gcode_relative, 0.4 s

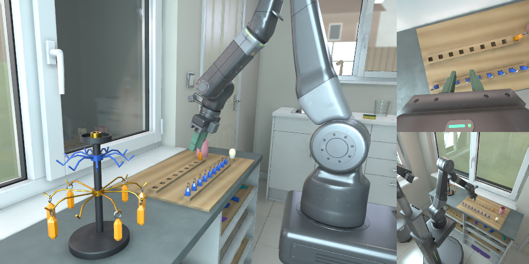R 489 -163 143, 36 -7 -93, -21 -98 -1, 32. Base. Camera 153 710 381, 34 -92 -19, -93 -36 3

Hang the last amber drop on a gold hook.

G91 G1 X14.4 Y-94.1 Z-11.2 A-0.3 B0.1 C3.4 S32.3
